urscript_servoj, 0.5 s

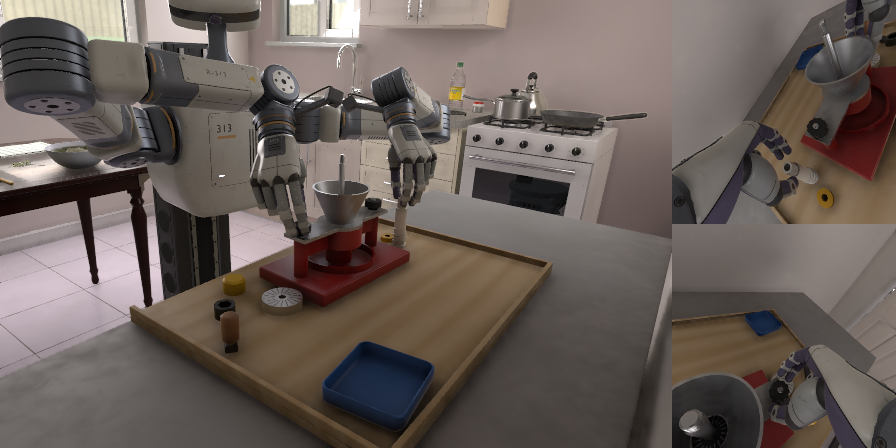R joints 119 36 -100 127 78 -101 139, 470 -126 960, 18 16 -97, 68 -74 0, 40, tips 15 19 125, 24 74 126, 6 74 125, -10 41 66, -21 39 60. L joints 87 54 -66 128 75 -83 47, 467 142 951, 1 0 -100, -90 43 0, 32, tips 15 -23 124, 24 -70 125, 7 -70 125, -10 -41 63, -22 -40 57. Torso joints 543. Base. Camera 1004 -589 1210, -66 67 -34, 70 71 3
servoj([2.0751, 0.6234, -1.7408, 2.2179, 1.3686, -1.7597, 2.4246]) # right
rq_move(149) # right
set_thumb([0.015, 0.019, 0.125]) # right
set_index([0.024, 0.074, 0.126]) # right
set_middle([0.006, 0.074, 0.125]) # right
set_ring([-0.010, 0.041, 0.066]) # right
set_little([-0.021, 0.039, 0.060]) # right
servoj([1.5254, 0.9405, -1.1495, 2.2364, 1.3028, -1.4547, 0.8243]) # left
rq_move(169) # left
set_thumb([0.015, -0.023, 0.124]) # left
set_index([0.024, -0.070, 0.125]) # left
set_middle([0.007, -0.070, 0.125]) # left
set_ring([-0.010, -0.041, 0.063]) # left
set_little([-0.022, -0.040, 0.057]) # left
set_torso([0.543])
set_base([0.000, 0.000, 0.0000])

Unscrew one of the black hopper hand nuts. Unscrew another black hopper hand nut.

servoj([2.0751, 0.6233, -1.7401, 2.2175, 1.3685, -1.7595, 2.4230]) # right
rq_move(151) # right
set_ring([-0.010, 0.041, 0.065]) # right
set_little([-0.021, 0.039, 0.059]) # right
servoj([1.5405, 0.8078, -1.0706, 2.1149, 1.4908, -1.4106, 0.7918]) # left
rq_move(153) # left
set_thumb([0.015, -0.020, 0.124]) # left
set_index([0.023, -0.074, 0.125]) # left
set_middle([0.006, -0.074, 0.125]) # left
set_ring([-0.010, -0.041, 0.066]) # left
set_little([-0.021, -0.040, 0.059]) # left
